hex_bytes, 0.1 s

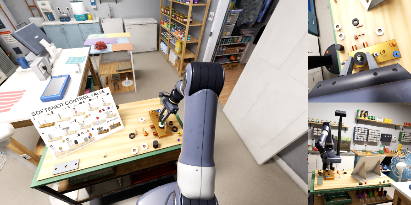R 53 611 533, -45 88 -15, -32 0 95, 39. Base. Camera 759, 0 68 73, 100 0 0

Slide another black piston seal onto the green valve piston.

7A98058A4800800800BB0800800800
